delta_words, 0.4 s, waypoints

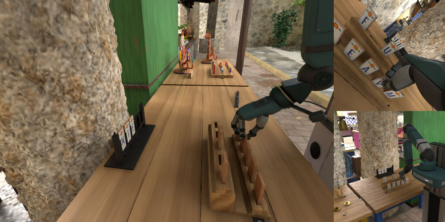R 227 305 450, -6 98 19, -98 -9 17, 4, tips 15 34 125, 21 53 126, 4 54 126. Base. Camera 387, -2 43 90, 100 4 0

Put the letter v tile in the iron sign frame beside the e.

R up 3 tipaway 0 close 4t502519494i500491496m500497498 B500500500
